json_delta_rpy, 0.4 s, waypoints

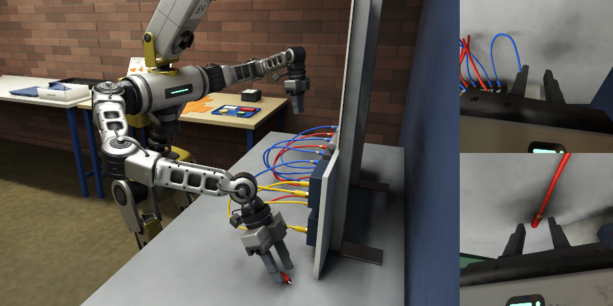R 657 -206 26, 49 7 -87, -13 99 0, 42. L 312 430 207, 14 0 -99, -1 100 -1, 29. Base. Camera 993 -767 569, -61 70 -37, 76 65 -1

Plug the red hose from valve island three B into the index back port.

{"right": {"position": {"x": 0.3, "y": 0.1, "z": -11.7}}, "left": {"position": {"x": 0.1, "y": -0.4, "z": 0.1}, "rotation": {"roll": -0.1, "pitch": 0.0, "yaw": -0.1}}}
